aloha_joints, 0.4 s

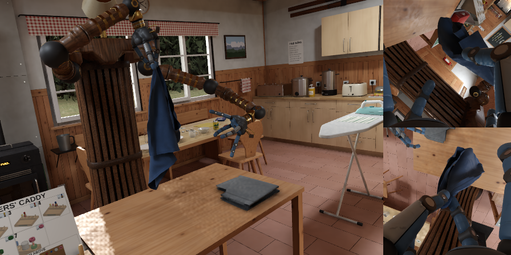R joints 21 95 -58 111 106 -101 -145, 521 79 1539, 0 29 -96, -50 -83 -25, 0, tips 0 -6 181, 116 0 177, 0 12 183, -116 0 177. L joints 69 68 -104 63 141 -97 149, 579 409 1110, -24 -91 -34, 96 -28 8, 79, tips 0 49 179, 143 0 160, 0 -50 179, -146 0 157. Torso joints 570. Base. Camera 1796 -564 1481, -82 53 -20, 56 82 -10
[1.212, 1.193, -1.815, 1.092, 2.466, -1.686, 2.595, 0.41, 0.000, 0.049, 0.179, 0.143, 0.000, 0.160, 0.000, -0.050, 0.179, -0.146, 0.000, 0.157, 0.368, 1.654, -1.007, 1.930, 1.846, -1.762, -2.539, 0.00, 0.000, -0.006, 0.181, 0.116, 0.000, 0.177, 0.000, 0.012, 0.183, -0.116, 0.000, 0.177, 0.570, 0.000, 0.000, 0.000]

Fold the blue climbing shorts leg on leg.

[1.158, 1.220, -1.817, 1.086, 2.461, -1.719, 2.596, 0.41, 0.000, 0.049, 0.179, 0.147, 0.000, 0.157, 0.000, -0.050, 0.179, -0.146, 0.000, 0.158, 0.356, 1.641, -1.006, 1.955, 1.832, -1.753, -2.578, 0.00, 0.000, 0.032, 0.153, 0.116, 0.000, 0.177, 0.000, -0.041, 0.136, -0.116, 0.000, 0.177, 0.574, 0.000, 0.000, 0.000]
